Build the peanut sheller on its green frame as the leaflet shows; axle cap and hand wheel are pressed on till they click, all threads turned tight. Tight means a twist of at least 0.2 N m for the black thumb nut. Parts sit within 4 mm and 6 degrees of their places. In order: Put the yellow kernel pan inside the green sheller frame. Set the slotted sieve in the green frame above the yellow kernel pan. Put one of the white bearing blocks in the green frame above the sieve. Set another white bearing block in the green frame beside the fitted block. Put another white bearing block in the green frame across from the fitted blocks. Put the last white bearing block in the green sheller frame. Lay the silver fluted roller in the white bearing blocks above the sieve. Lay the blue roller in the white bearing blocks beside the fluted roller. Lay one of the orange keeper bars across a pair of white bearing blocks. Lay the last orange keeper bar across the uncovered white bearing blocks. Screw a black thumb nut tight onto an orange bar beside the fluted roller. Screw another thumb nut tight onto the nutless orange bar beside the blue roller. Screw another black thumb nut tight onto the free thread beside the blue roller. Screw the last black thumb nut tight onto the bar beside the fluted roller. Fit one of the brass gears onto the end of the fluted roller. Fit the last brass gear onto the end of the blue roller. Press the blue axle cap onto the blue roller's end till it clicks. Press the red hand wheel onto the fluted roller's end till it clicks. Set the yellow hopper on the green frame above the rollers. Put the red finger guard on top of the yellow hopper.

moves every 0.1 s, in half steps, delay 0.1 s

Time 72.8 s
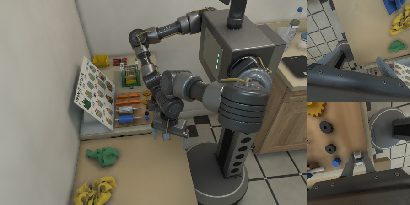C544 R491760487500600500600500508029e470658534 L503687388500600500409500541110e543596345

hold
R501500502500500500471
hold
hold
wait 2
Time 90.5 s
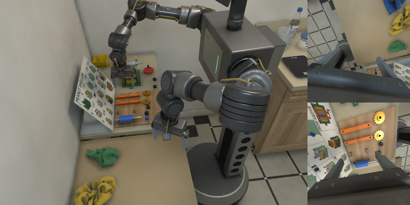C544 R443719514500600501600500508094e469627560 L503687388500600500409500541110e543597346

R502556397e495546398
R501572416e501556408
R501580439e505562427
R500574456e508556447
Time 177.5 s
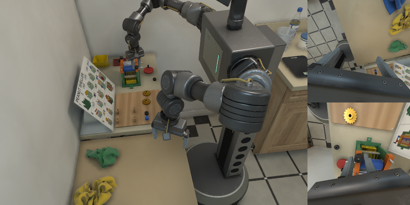C544 R457729571500600500409500458031e492631612 L503687388499600500409499541110e543597346

R502500499500508500469
R502498499500522500500
R500498500500562500500
R500500500500600500500
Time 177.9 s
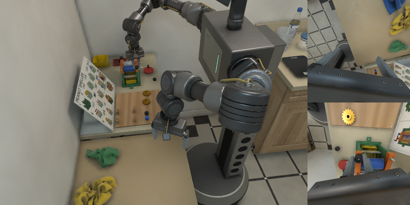C544 R457729571500600500407500464024e492631612 L503687388500600500409500541110e543597346

R500500500500624500500
R500500500500628500500e501508502
R500500500500630500500
R500500500500630500500
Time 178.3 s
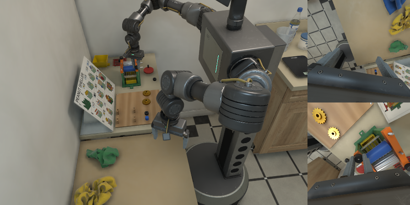C544 R457729571500600500408500538023e493634613 L503687388500600500409500541110e543597346

R500500500500628500500
R500500500500630500500e501508502
R500500500500630500500
R500500500500628500500
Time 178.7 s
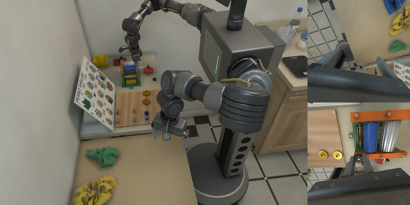C544 R457729571500600500484500599023e493636613 L503687388500600500409500541110e543597346

R500500500500630500500e501508502
R500500500500628500500
R500500500500630500500
R500500500500628500500e501496502
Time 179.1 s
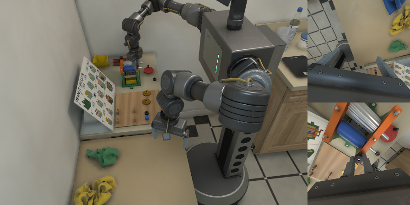C544 R457729571500600500558500581023e493638614 L503687388500600500409500541110e543597346

R500500500500630500500
R500500500500630500500e500494500
R500500500500630500500
R500500500500628500500
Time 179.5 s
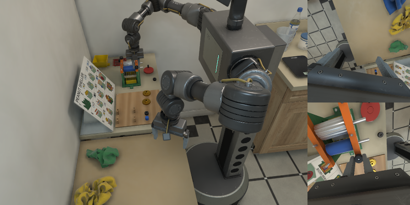C544 R457729571500600500600500506023e494638614 L503687388500600500409500541110e543597346

R500500500500628500500e500494500
R500500500500628500500
R500500500500630500500e500498500
R500500500500628500500
